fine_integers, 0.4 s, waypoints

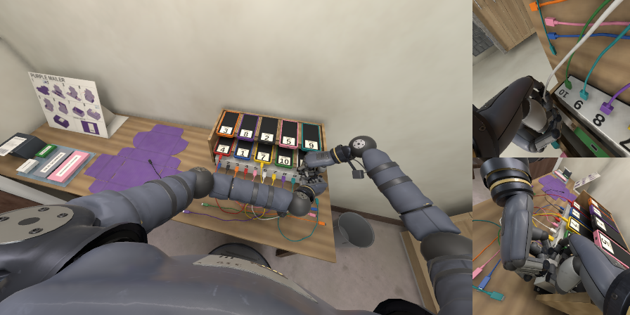R 501 -193 100, -9 5 -99, 0 100 5, 1, tips 15 36 106, 19 58 109, 6 45 62, -10 43 56, -22 42 51. L 499 -196 106, 96 11 -27, 1 91 42, 0, tips 19 -46 101, 18 -56 110, 6 -45 63, -10 -43 56, -22 -42 51. Base. Head 14 55. Camera 118 15 690, 56 14 -82, 24 -97 0
50094,-19269,9998,-10,-30490,-767,80,1488,3574,10577,1905,5762,10926,648,4547,6248,-1032,4265,5614,-2212,4191,5108,49944,-19612,10586,3058,18402,3932,0,1898,-4617,10141,1850,-5628,10952,630,-4484,6268,-1032,-4255,5597,-2196,-4186,5090,0,0,0,2414,9600

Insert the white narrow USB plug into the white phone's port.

50248,-19292,9858,19,-30515,-684,53,1883,5500,9360,2288,3567,9218,651,4549,6239,-1034,4291,5690,-2173,4194,5093,51315,-18800,10574,2925,18373,4103,40,2011,-5776,9537,2347,-3420,9339,632,-4487,6260,-1033,-4333,5600,-2127,-4089,5154,34,0,14,2434,9594
